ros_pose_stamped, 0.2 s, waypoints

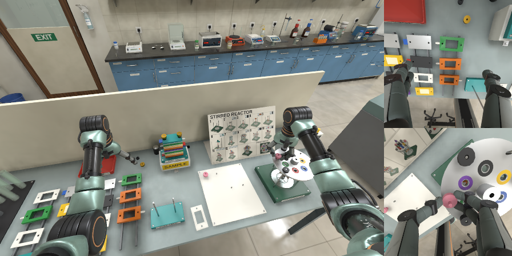R 502 -515 197, -2 -5 -100, -57 -82 5, 17, tips 0 -16 144, 12 18 145, -12 17 146. L 603 217 203, 0 0 -100, 0 -100 0, 126, tips 0 75 145, 12 -74 147, -12 -74 147. Base. Head -12 42. Camera 136 -19 795, 72 -16 -67, -21 -98 0
right_pose: {position: {x: 0.5019, y: -0.5150, z: 0.1968}, orientation: {x: 0.953, y: -0.301, z: -0.001, w: 0.028}}
right_gripper: {position: 0.0169}
right_thumb: {thumb_x: 0.0000, thumb_y: -0.0163, thumb_z: 0.1435}
right_index: {index_x: 0.0115, index_y: 0.0181, index_z: 0.1455}
right_middle: {middle_x: -0.0115, middle_y: 0.0173, middle_z: 0.1457}
left_pose: {position: {x: 0.6029, y: 0.2174, z: 0.2026}, orientation: {x: 1.000, y: 0.000, z: 0.002, w: 0.001}}
left_gripper: {position: 0.1261}
left_thumb: {thumb_x: 0.0000, thumb_y: 0.0751, thumb_z: 0.1454}
left_index: {index_x: 0.0115, index_y: -0.0741, index_z: 0.1465}
left_middle: {middle_x: -0.0115, middle_y: -0.0741, middle_z: 0.1465}
base: {forward: 0.0000, left: 0.0000, turn_left: 0.000}
head: {pan: -0.216, tilt: 0.737}

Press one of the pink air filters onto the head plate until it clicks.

right_pose: {position: {x: 0.5017, y: -0.5141, z: 0.1970}, orientation: {x: 0.953, y: -0.301, z: -0.001, w: 0.028}}
right_gripper: {position: 0.0023}
right_thumb: {thumb_x: 0.0000, thumb_y: 0.0134, thumb_z: 0.1270}
right_index: {index_x: 0.0115, index_y: -0.0087, index_z: 0.1335}
right_middle: {middle_x: -0.0115, middle_y: -0.0085, middle_z: 0.1337}
left_pose: {position: {x: 0.6028, y: 0.2173, z: 0.2028}, orientation: {x: 1.000, y: 0.000, z: 0.002, w: 0.001}}
base: {forward: 0.0000, left: 0.0001, turn_left: 0.000}
